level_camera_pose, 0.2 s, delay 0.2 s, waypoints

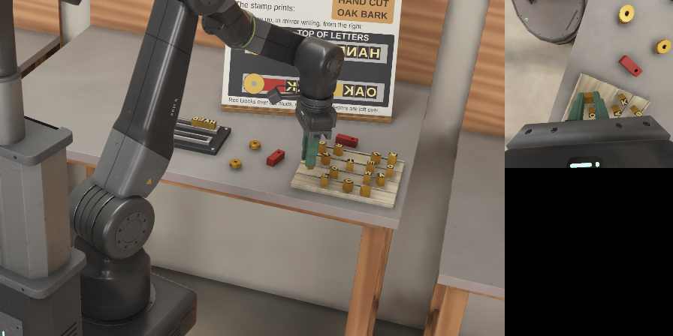R 183 887 1528, 0 100 0, -22 0 98, 17. Camera 1800, 4 52 86, 100 -7 0
R546722632500600500478500598017

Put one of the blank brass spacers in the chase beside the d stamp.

R531717643500600500490500599012
